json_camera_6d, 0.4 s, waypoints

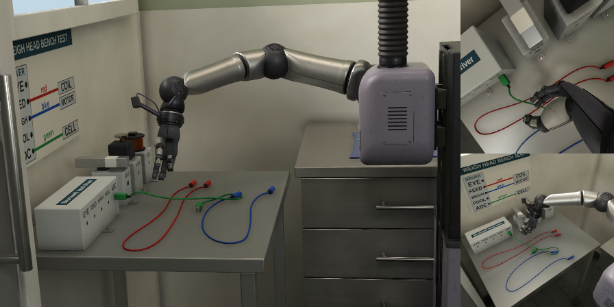R -167 36 1772, -8 66 -75, -5 75 66, 23, tips 12 21 104, 20 57 105, 5 57 105, -9 34 55. Base. Camera 1418, -5 -97 -23
{"arm": {"position": [-0.167, 0.036, 1.772], "rotation": [-0.996, -0.089, 0.029, -0.048, 0.747, 0.663], "gripper": 0.023, "thumb": [0.012, 0.021, 0.104], "index": [0.020, 0.057, 0.105], "middle": [0.005, 0.057, 0.105], "ring": [-0.009, 0.034, 0.055]}, "base": [0.000, 0.000, 0.000]}

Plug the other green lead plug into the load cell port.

{"arm": {"position": [-0.123, 0.034, 1.780], "rotation": [-0.755, -0.109, -0.647, -0.633, 0.379, 0.675], "gripper": 0.023, "thumb": [0.012, 0.020, 0.104], "index": [0.019, 0.058, 0.105], "middle": [0.005, 0.057, 0.105], "ring": [-0.009, 0.034, 0.055]}, "base": [0.000, 0.000, 0.000]}
